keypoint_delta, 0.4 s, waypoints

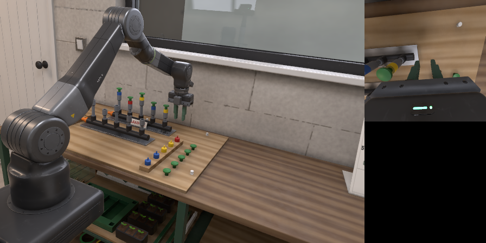R 26 398 1163, 3 100 9, 91 1 -42, 29. Base. Camera 508, 3 34 94, 100 -10 0

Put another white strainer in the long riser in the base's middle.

R643557532509499515509498515 B500500500
